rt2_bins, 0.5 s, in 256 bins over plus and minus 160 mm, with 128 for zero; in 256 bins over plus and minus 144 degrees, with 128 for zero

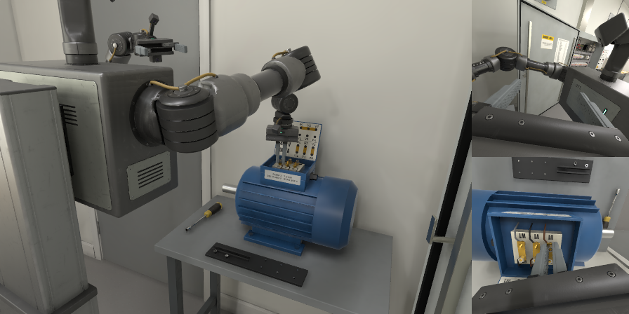R 648 -213 303, 0 0 -100, -36 93 0, 9. L 370 61 673, -46 -89 -7, -88 46 -6, 110. Base. Camera -394 -632 701, 81 47 -33, 51 -86 2

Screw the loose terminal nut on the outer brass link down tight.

0 128 128 128 128 128 96 199 128 128 128 128 128 128 0 128 128 128
